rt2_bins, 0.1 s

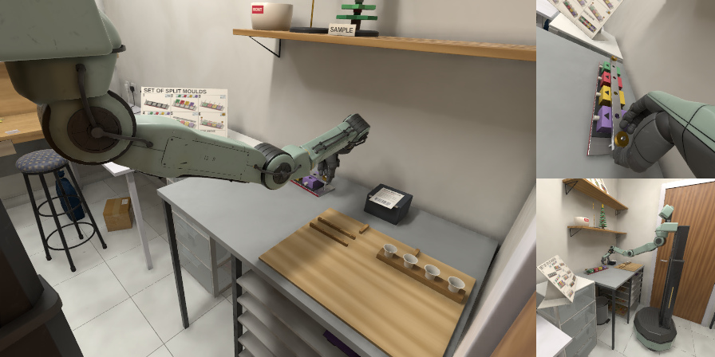R 829 -108 77, 0 0 -100, 71 70 0, 37, tips 20 28 148, 30 84 150, 9 84 150, -13 49 79. Base. Camera -121 -475 594, 73 49 -48, 57 -82 3

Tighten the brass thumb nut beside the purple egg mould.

0 127 128 128 128 128 132 174 128 128 128 128 128 128 128 128 128 128 128 128 128 128 128
